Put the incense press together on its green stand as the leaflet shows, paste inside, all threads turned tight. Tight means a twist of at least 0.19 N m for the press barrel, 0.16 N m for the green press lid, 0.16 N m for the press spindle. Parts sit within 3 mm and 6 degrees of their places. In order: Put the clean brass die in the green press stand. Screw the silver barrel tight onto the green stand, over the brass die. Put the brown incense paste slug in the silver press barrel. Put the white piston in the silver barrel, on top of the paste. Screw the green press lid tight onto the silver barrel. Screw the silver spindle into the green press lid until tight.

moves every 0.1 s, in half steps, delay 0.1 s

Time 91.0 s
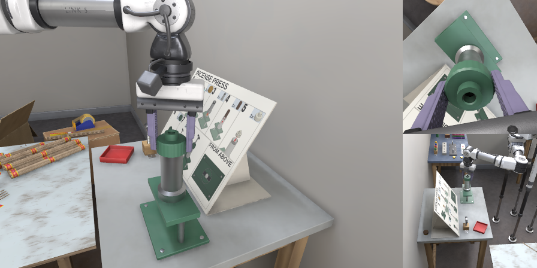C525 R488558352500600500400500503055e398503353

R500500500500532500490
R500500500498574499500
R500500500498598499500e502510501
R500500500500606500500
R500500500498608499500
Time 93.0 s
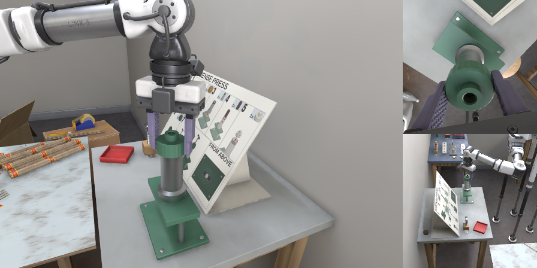C525 R488558351500600500591500458055e399515354

R501500503500574500500
R502500504500562500500
R502500504500548500500
R502500504500536500500
R501500503501522498500e496496499
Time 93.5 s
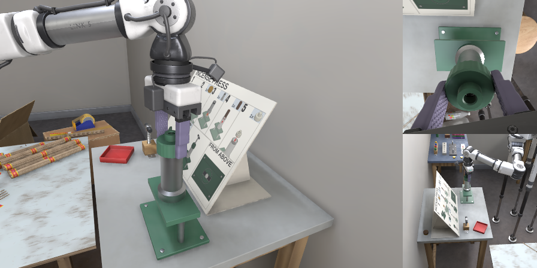C525 R488558352499600500560500420055e399515354

hold
R499500502500504500500
hold
hold
R499500502500500500519
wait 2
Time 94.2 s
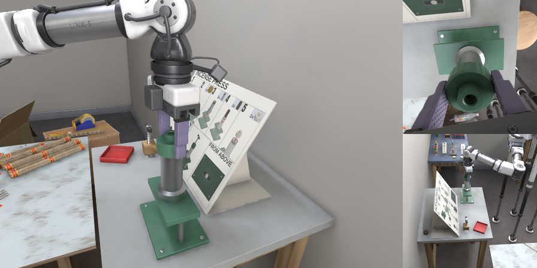C525 R488558352500600500554500416055e399515354

hold
hold
hold
hold
R500482500500486500500e498470499
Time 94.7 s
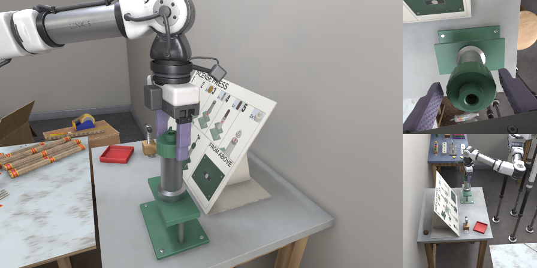C525 R488558352500600500554500416074e399515354

R500460500500468500500e495438497
R499446504500454500500e498442496
R498448511500448500500e501458496
R495464526498444499500e498472496
R492484541500442500500
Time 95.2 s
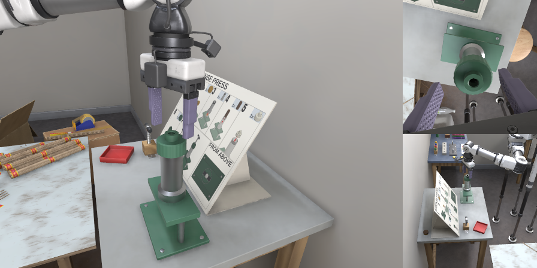C525 R487547355500600500583500444074e398503353

R491504554500432500500
R489518564500416500500e494500498
R487526570499404502500e494498498
R486526572500398500500e498496499
R487526570502396501500e500502500
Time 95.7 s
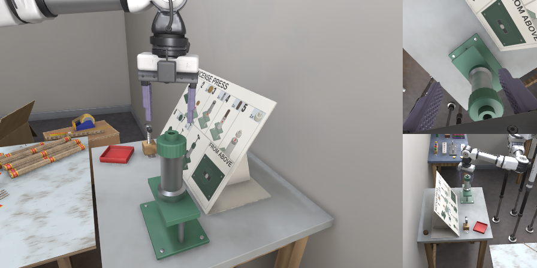C525 R485550369500600499600500509074e397502352

R487524570502396501500e502506501
R488526569500398500500e508504503
R485526569500398500500e508504503
R481526572502396501500e508508503
R479528575501396503500e511508502
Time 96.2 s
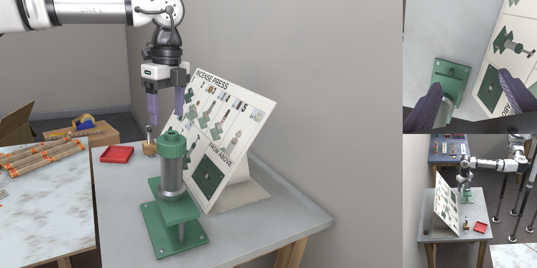C525 R481557388500600499551501586074e398503353

R474530579502396501500e514510504
R471530584502398501500e514524504
R461534592500414500500e518528505
R453540601500438500500
R446540599502466501500
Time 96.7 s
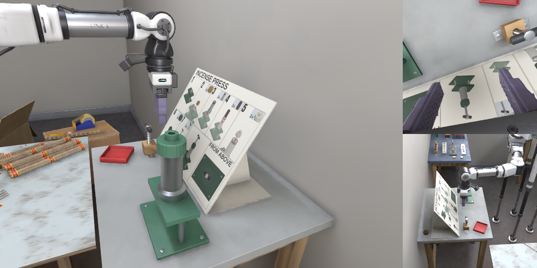C525 R471566413500600499463501593074e404510354

R445538593502488501500
R453532574
R464522555e526508500
R477512531
hold
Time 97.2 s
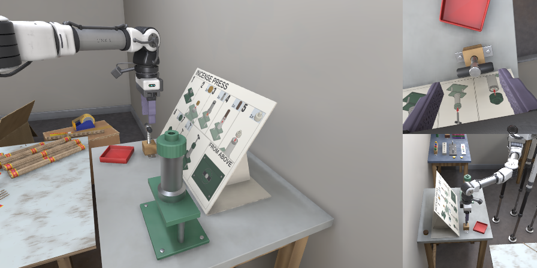C525 R460573430500600499458501591074e411514355

R499502502
hold
hold
R500510500
R499524502
R499538502
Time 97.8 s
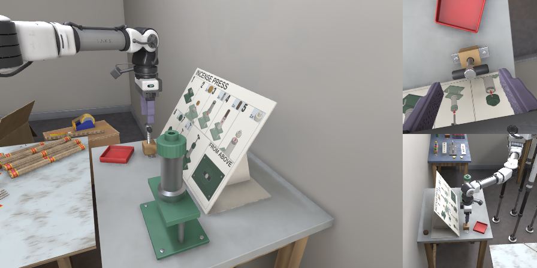C525 R460574431500600500459500591074e411514355

R499542502
R499538502
R500528500
R500518500
hold
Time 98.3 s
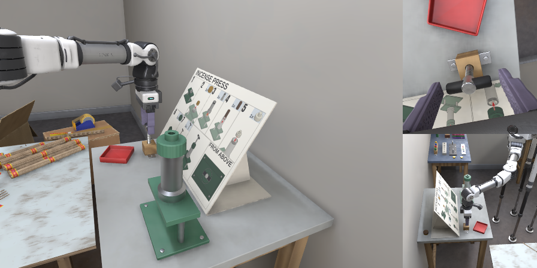C525 R460584431500600499459501591074e412519355

hold
hold
R500500500500502500460
R500500500500502500460
R500500500500500500460
hold
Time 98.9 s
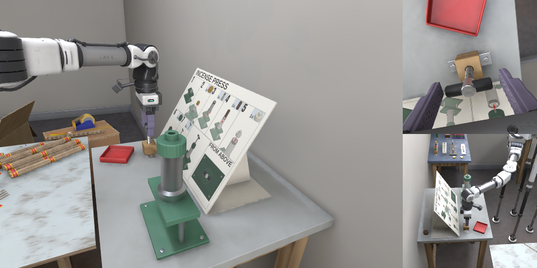C525 R459584431500600499459500591073e412520355

R500500500500500500460
R500500500500500500490
R500494500500500500490
R500472500500500500490
R500446500e492468497
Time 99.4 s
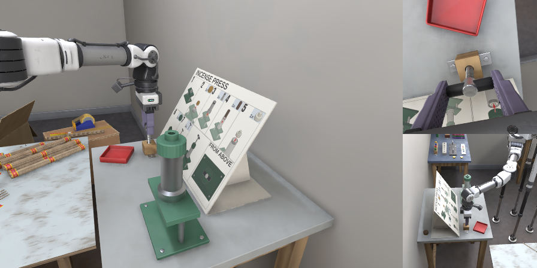C525 R460584431500600499459500591055e412520355

R501418498
R505408489
R512414467e472454496
R519426446500502500500e453456491
R527436419e446466491
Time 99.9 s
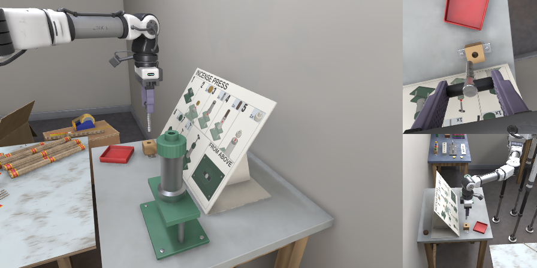C525 R462561425500600500460500591055e406507354

R534440402498502499500e447468489
R536444395498502499500e456466487
R539444394498502499500e467466488
R539444394e476468489
R537442393498502499500e487466491
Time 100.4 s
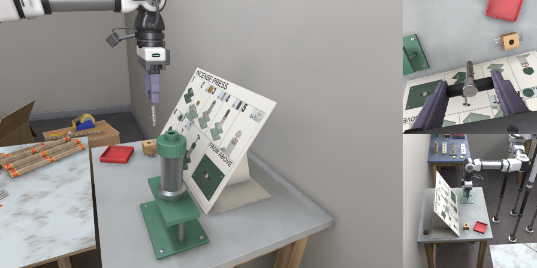C525 R470548401500600501461499592055e396500352

R537444393e494466491
R539444394497504501500
R539442394
R538444396e512464493
R536446399500502500500e514462493
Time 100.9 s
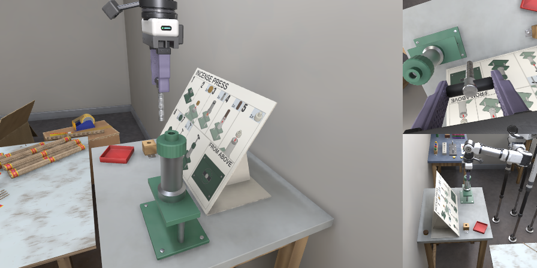C525 R480533374500600500463500593055e395492349

R534450405e519466493
R529460421498502499500e519474496
R521478442e517482497
R514502464
R509520479
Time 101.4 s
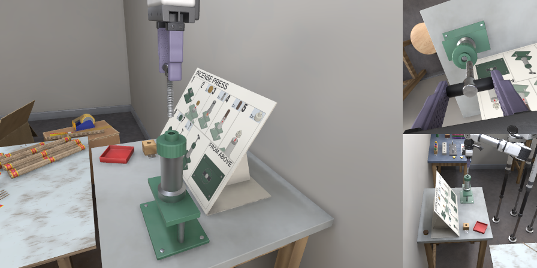C525 R487524353500600500464500593055e399483348

R504516491
hold
hold
R501506503
R499514504
R499518502
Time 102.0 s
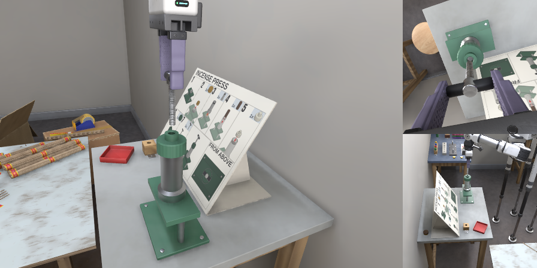C525 R488527352500600500464500593055e399485348

R499516502
R500516500
R500514500
R501510498
R503504502
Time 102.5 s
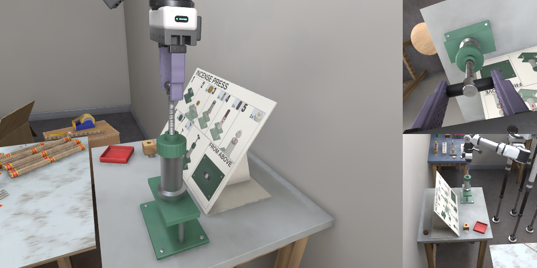C525 R487531352500600500464500593056e399487349

hold
hold
R503504502500542500500e502510504
R502504501501584498500
R503506499501604498500e505532511
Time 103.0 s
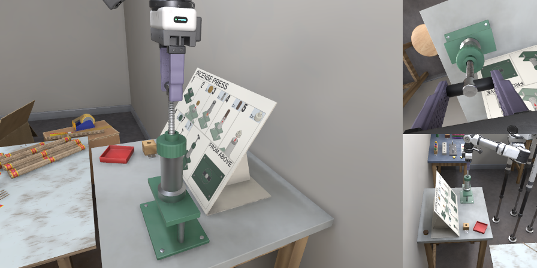C525 R488531352500600500474500597055e399488349

R503504499501606498500e502512504
R503504499500606500500e500498500
R503506499500606500500e501508503
R503506499501606498500e497504501
R501506498499606497500e498498499
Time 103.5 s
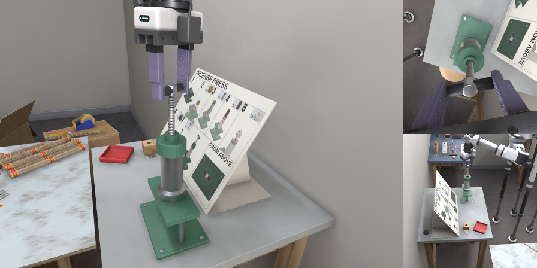C525 R488531352500600500563500578055e400491351

R501506498498606499500
R501506498500606500500e496500499
R501506498499606497500e497496498
R499506497499606497500
R499506497498606499500e496502499
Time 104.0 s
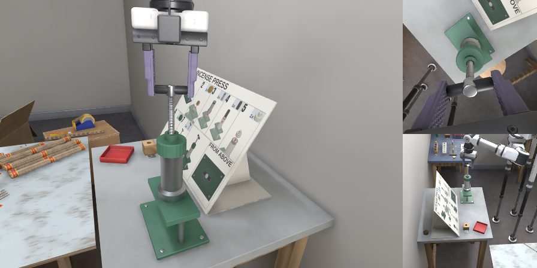C525 R488531352500600500600500494055e400491350

R498506499498606499500e494498498
R498506499498606499500e498514503
R498506499498600499500
R498506499498564499500
R498504499498526499500
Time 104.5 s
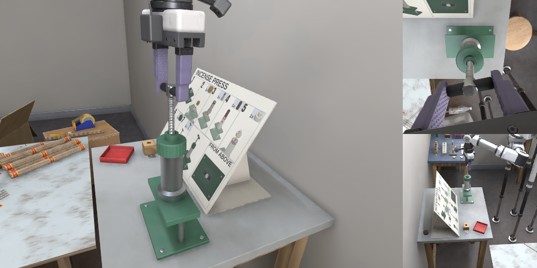C525 R488531352500600501554501416055e400494351

hold
hold
R500500500500500500500
hold
hold
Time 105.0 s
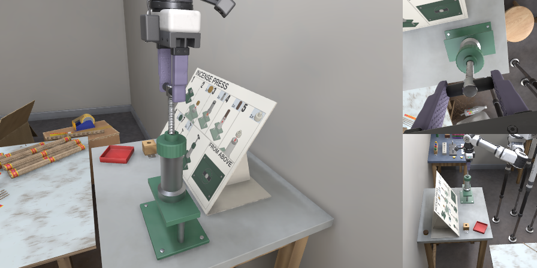C525 R488531352500600501545501411055e401495352

hold
R499500502500500500513
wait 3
R500500500
hold
R501500498500498500500
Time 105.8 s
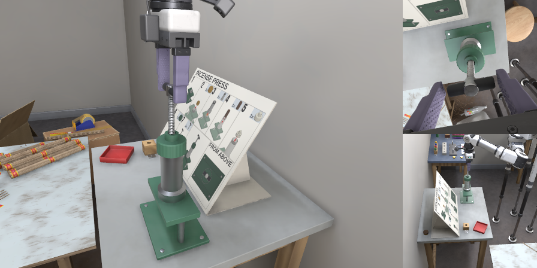C525 R488531352500600501545501411068e401495352

R500502500498466499500e489462488
R500504500498424499500e485446483
R497502501500398500500
R500502500500392500500
R502502501500392500500
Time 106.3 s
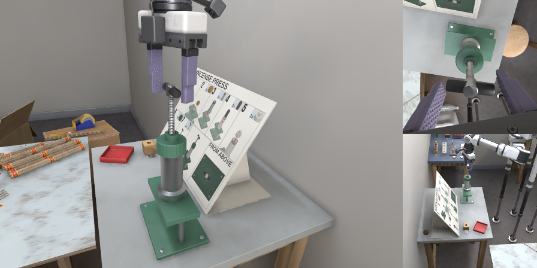C525 R488532352500600500580500439068e399488349

R500500500500392500500e498470489
R498498499500392500500
R498498499500392500500
R500500500500394500500e501508503
R502500501499394502500
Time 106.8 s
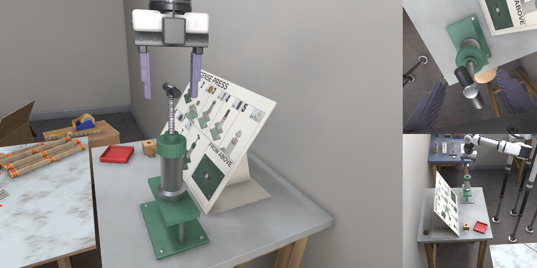C525 R487532352500600500594500533068e398481347

R502502501499392502500e502508504
R500500500500392500500
R499500497500392500500e498498499
R500500500500392500500e502504501
R500500500500392500500e501506503
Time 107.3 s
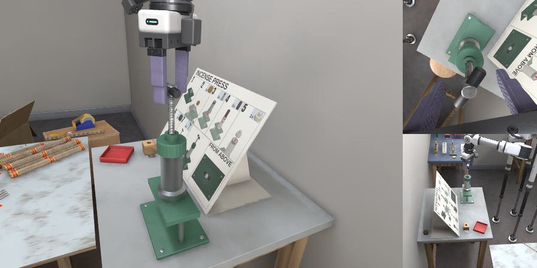C525 R488532352500600500525500597068e398482347

R500500500500396500500e501508503
R500500500500428500500
R500500500500470500500
hold
hold
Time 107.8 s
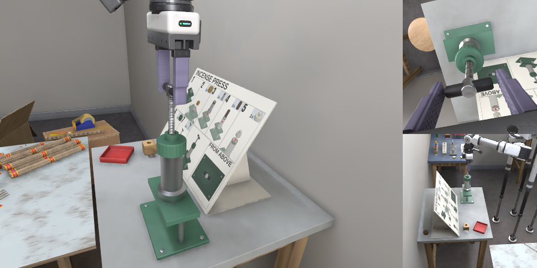C525 R488532352500600500455500590068e398483347

R500500500500500500460
R500500500500500500460
R500500500500500500460
R500500500500500500460
R500500500500500500490
R500500500500500500490
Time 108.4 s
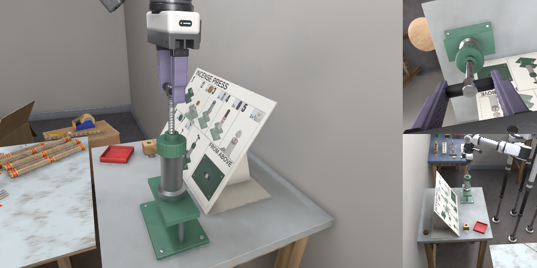C525 R488532352500600500455500589055e398483347

R500500500500516500490
R499502502500556500500
R499502502500592500500e504532512
R499502502500604500500
R500502500500606500500e507532512
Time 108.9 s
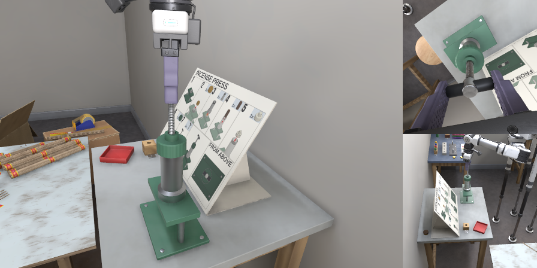C525 R488532352500600500500500600055e399487349

R500502500500608500500
R500502500500608500500e502504501
R499502502500606500500e499494497
R499502502500606500500e501510503
R499502502500608500500e500500500
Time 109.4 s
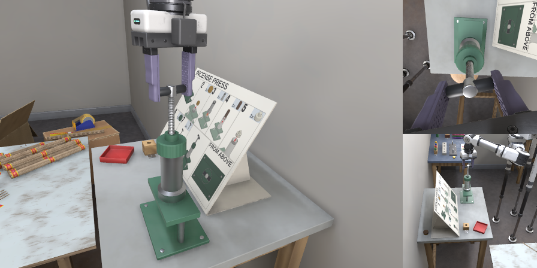C525 R488532352500600500588500548055e400492351

R500502500500608500500e498496499
R500502500500606500500e500500500
R501502503500606500500e498496499
R499502502500608500500e500500500
R500502500500608500500e501510503
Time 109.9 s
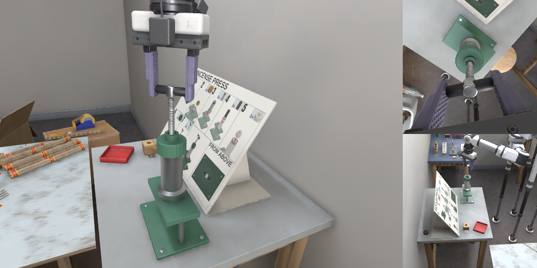C525 R488532352500600500589500454055e399492351

R500502500500608500500e498498499
R499502502500590500500e498496499
R499502502500550500500
R502502501500516500500
hold
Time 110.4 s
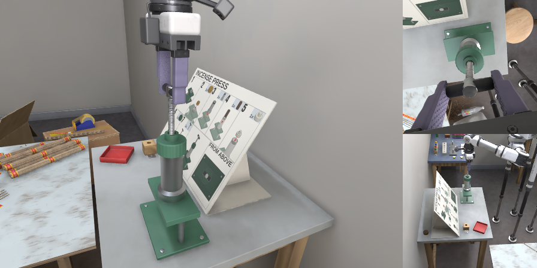C525 R488532352500600500546500411055e400492351

hold
R499502502500500500513
hold
hold
hold
hold
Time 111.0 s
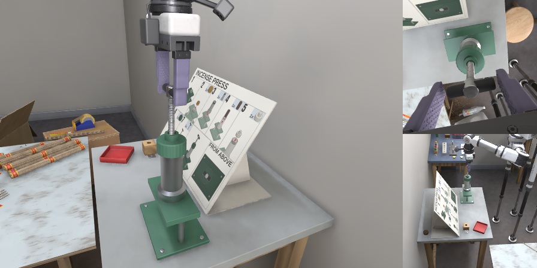C525 R487533352500600500546500411068e400492351

hold
R501498498500484500500
R500500500500444500500e497480493
R500500500500410500500
R500498500500394500500e493466488
R500500500500392500500e494462487
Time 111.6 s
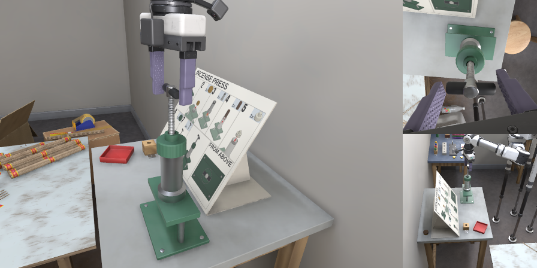C525 R488533352500600500574500433068e399489350

R500500500500392500500
R500500500500392500500
R502500501500392500500e499494497
R500500500500392500500
R500500500500394500500e501506503
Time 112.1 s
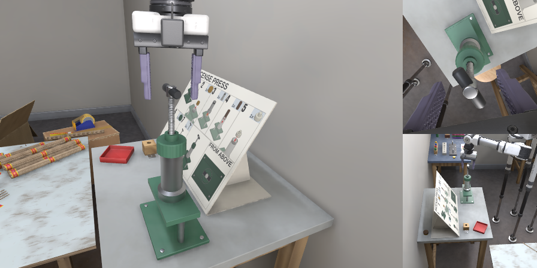C525 R488533352500600500597500525068e398483347

R500498500500394500500
R500500500500392500500e501506503
R500500500499392502500
R500500500499392502500e502502501
R500500500500392500500e500502500
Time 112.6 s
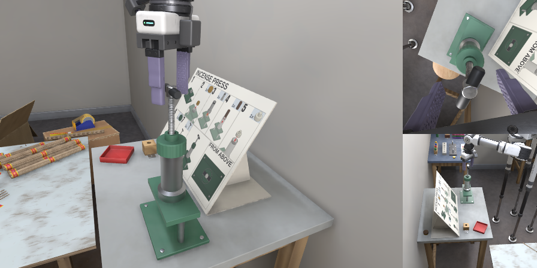C525 R488533352500600500533500594068e398483348

R500500500500392500500
R500500500500392500500e502504501
R500500500500392500500
R500502500500394500500e502508504
R500500500499394502500
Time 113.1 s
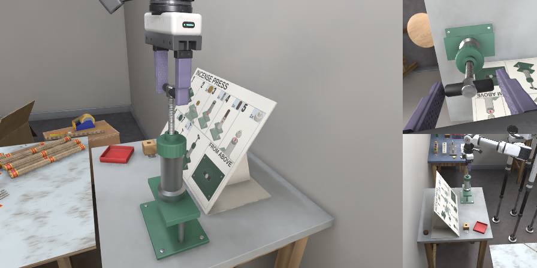C525 R488533352500600500440500580068e398483347

R501500498500392500500e502502501
R500500500500392500500e500502500
R500500500500392500500
R499500502500392500500e499502502
R500500500500408500500
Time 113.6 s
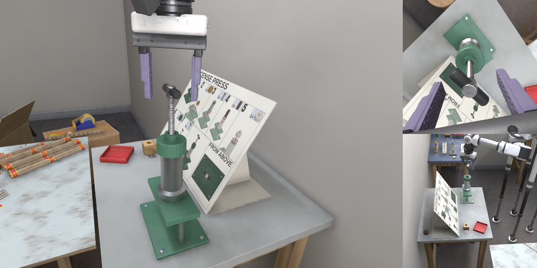C525 R488533352500600500401500485068e398482347

R500500500498450499500
R500500500500484500500
hold
hold
hold
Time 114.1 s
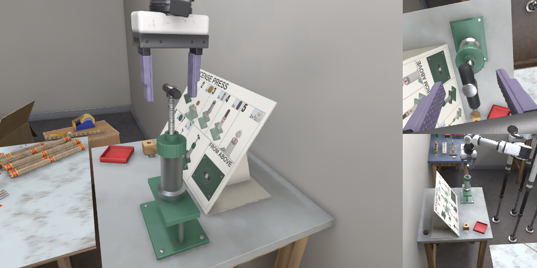C525 R488533352500600500411500454068e398482347

R500500500500500500460
R500500500500500500460
R500500500500500500460
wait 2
R500500500500500500460
R500500500500500500460
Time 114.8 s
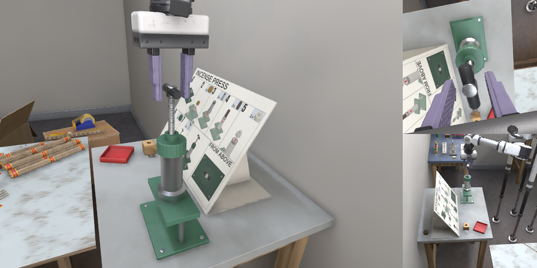C525 R488533352500600500411500454033e398482347

hold
hold
hold
R500500500500504500500
R500500500500536500500
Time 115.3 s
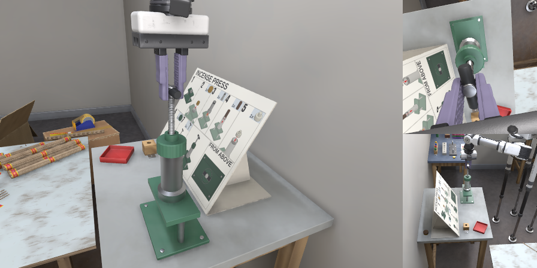C525 R488533352500600500411500455017e398482347

R500500500500576500500
R500500500500600500500e504534512
R500500500500606500500
R500500500500608500500e505532511
R500500500500608500500
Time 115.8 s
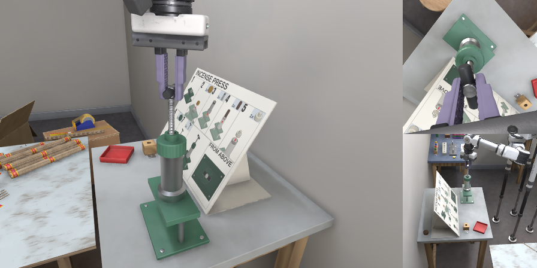C525 R488533352500600500407500536017e399491350

R500500500500608500500e499506502
R500500500500608500500e497494498
R500500500500608500500e502504501
R500500500500608500500e498496499
R499500502500608500500e498498499
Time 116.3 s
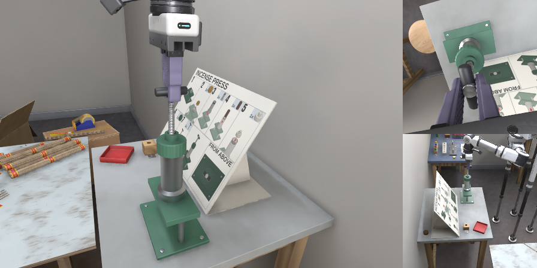C525 R488533352500600500469500595017e400492351

R497500501500608500500e500500500
R499500502500608500500e498496499
R499500502500608500500e497502501
R499500502500608500500e502506501
R499500502500608500500e498496499
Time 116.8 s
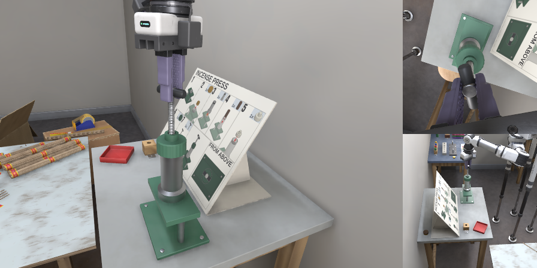C525 R488533352500600500562500578017e399492351

R499500502500606500500e497502501
R499500502500606500500e498496499
R499500502500608500500e498498499
R499500502500608500500e501510503
R501500503500608500500e500500500
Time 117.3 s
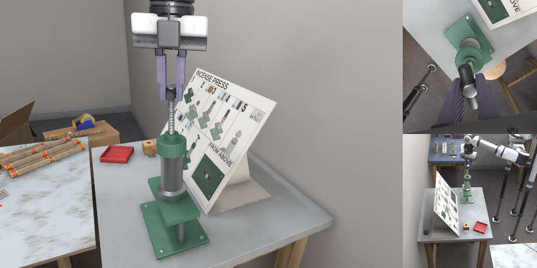C525 R488533351500600500600500492017e399492351

R501500503500608500500e498496499
R501500503500608500500e501508503
R501500503500604500500
R501500503498572499500e499518504
R501500503498532499500
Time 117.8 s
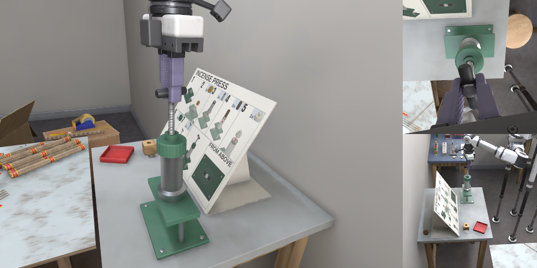C525 R487533352500600500549500413017e400495352

hold
hold
R500500500500500500500
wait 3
R500500500500500500540
R500500500500500500540
R500500500500500500540
R500500500500498500540
R500500500500498500540
